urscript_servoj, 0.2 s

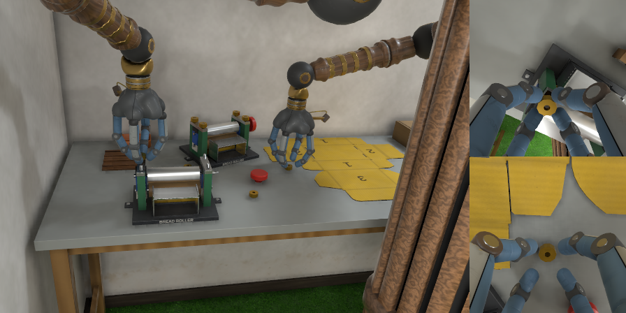R joints 25 72 -109 102 68 -75 -46, 572 7 38, -1 1 -100, -61 79 1, 45, tips 0 -32 179, 32 0 179, 0 32 179, -32 0 178. L joints 82 96 -117 118 82 -62 -167, 503 501 142, 0 0 -100, 92 -39 1, 25, tips 0 21 179, 22 -1 180, 0 -24 180, -22 0 180. Torso joints 414. Base. Camera -489 649 594, 84 -35 -41, -36 -93 6
servoj([0.4401, 1.2522, -1.9066, 1.7717, 1.1825, -1.3150, -0.7958]) # right
rq_move(197) # right
set_thumb([0.000, -0.032, 0.179]) # right
set_index([0.032, 0.000, 0.179]) # right
set_middle([0.000, 0.032, 0.179]) # right
set_ring([-0.032, 0.000, 0.178]) # right
servoj([1.4374, 1.6762, -2.0498, 2.0522, 1.4327, -1.0907, -2.9188]) # left
rq_move(222) # left
set_thumb([0.000, 0.021, 0.179]) # left
set_index([0.022, -0.001, 0.180]) # left
set_middle([0.000, -0.024, 0.180]) # left
set_ring([-0.022, 0.000, 0.180]) # left
set_torso([0.414])
set_base([0.000, 0.000, 0.0000])

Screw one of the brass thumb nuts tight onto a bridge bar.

servoj([0.4404, 1.2551, -1.9039, 1.7751, 1.1852, -1.3181, -0.7945]) # right
rq_move(196) # right
set_index([0.033, 0.000, 0.179]) # right
set_ring([-0.032, 0.001, 0.179]) # right
servoj([1.4395, 1.6785, -2.0459, 2.0523, 1.4375, -1.0932, -2.7239]) # left
rq_move(219) # left
set_thumb([0.000, 0.023, 0.178]) # left
set_index([0.024, -0.001, 0.178]) # left
set_middle([0.000, -0.025, 0.179]) # left
set_ring([-0.024, 0.000, 0.179]) # left
set_torso([0.412])
set_base([0.000, 0.000, -0.0001])
